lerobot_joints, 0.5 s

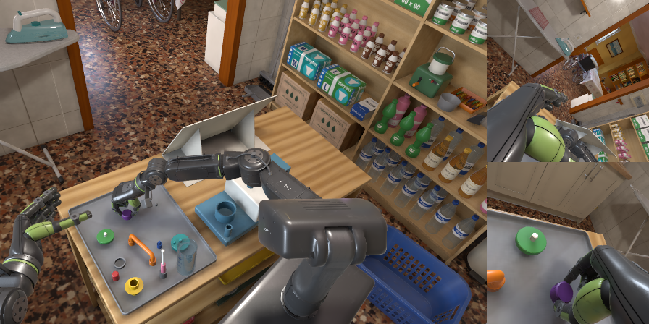R joints 80 19 -101 58 92 -37 -5, 636 -54 44, -1 -1 -100, 73 69 -1, 15, tips 15 25 124, 15 66 125, 7 44 69, -10 40 61, -21 40 55. L joints 43 58 -16 118 93 -47 92, 483 163 432, 7 -100 0, -97 -7 25, 96, tips 15 12 123, 21 -106 124, 4 -106 125, -13 -107 122, -28 -104 102. Torso joints 475. Base. Camera -7 330 1060, 38 -60 -71, -75 -65 15
{"right_j1.pos": 80.1, "right_j2.pos": 18.8, "right_j3.pos": -100.7, "right_j4.pos": 58.1, "right_j5.pos": 92.1, "right_j6.pos": -36.7, "right_j7.pos": -4.8, "right_grip.pos": 15, "right_thumb_x.pos": 15.3, "right_thumb_y.pos": 25.0, "right_thumb_z.pos": 124.0, "right_index_x.pos": 15.0, "right_index_y.pos": 65.8, "right_index_z.pos": 125.4, "right_middle_x.pos": 6.6, "right_middle_y.pos": 43.6, "right_middle_z.pos": 68.5, "right_ring_x.pos": -10.0, "right_ring_y.pos": 40.2, "right_ring_z.pos": 61.0, "right_little_x.pos": -20.7, "right_little_y.pos": 39.6, "right_little_z.pos": 54.7, "left_j1.pos": 42.8, "left_j2.pos": 58.3, "left_j3.pos": -15.5, "left_j4.pos": 117.6, "left_j5.pos": 93.4, "left_j6.pos": -47.0, "left_j7.pos": 92.0, "left_grip.pos": 100, "left_thumb_x.pos": 15.1, "left_thumb_y.pos": 12.0, "left_thumb_z.pos": 123.1, "left_index_x.pos": 21.1, "left_index_y.pos": -105.6, "left_index_z.pos": 124.2, "left_middle_x.pos": 4.0, "left_middle_y.pos": -106.2, "left_middle_z.pos": 125.3, "left_ring_x.pos": -12.6, "left_ring_y.pos": -106.9, "left_ring_z.pos": 121.5, "left_little_x.pos": -28.1, "left_little_y.pos": -104.4, "left_little_z.pos": 102.2, "t1.pos": 474.6, "forward.pos": 0.0, "left.pos": 0.0, "turn_left.pos": 0.0}

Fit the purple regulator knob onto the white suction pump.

{"right_j1.pos": 82.6, "right_j2.pos": 20.1, "right_j3.pos": -99.8, "right_j4.pos": 60.8, "right_j5.pos": 91.8, "right_j6.pos": -39.3, "right_j7.pos": -3.1, "right_grip.pos": 0, "right_thumb_x.pos": 16.3, "right_thumb_y.pos": 41.6, "right_thumb_z.pos": 119.5, "right_index_x.pos": 17.3, "right_index_y.pos": 49.2, "right_index_z.pos": 120.4, "right_middle_x.pos": 6.6, "right_middle_y.pos": 43.7, "right_middle_z.pos": 63.7, "right_ring_x.pos": -9.9, "right_ring_y.pos": 41.3, "right_ring_z.pos": 57.3, "right_little_x.pos": -21.2, "right_little_y.pos": 40.4, "right_little_z.pos": 51.3, "left_j1.pos": 42.7, "left_j2.pos": 58.3, "left_j3.pos": -15.5, "left_j4.pos": 117.6, "left_j5.pos": 93.4, "left_j6.pos": -47.0, "left_j7.pos": 91.9, "left_grip.pos": 100, "left_thumb_x.pos": 15.0, "left_thumb_y.pos": 11.9, "left_thumb_z.pos": 123.1, "left_index_x.pos": 21.1, "left_index_y.pos": -105.6, "left_index_z.pos": 124.2, "left_middle_x.pos": 4.0, "left_middle_y.pos": -106.2, "left_middle_z.pos": 125.3, "left_ring_x.pos": -12.6, "left_ring_y.pos": -106.9, "left_ring_z.pos": 121.5, "left_little_x.pos": -28.2, "left_little_y.pos": -104.4, "left_little_z.pos": 102.2, "t1.pos": 474.6, "forward.pos": 0.0, "left.pos": 0.0, "turn_left.pos": 0.0}
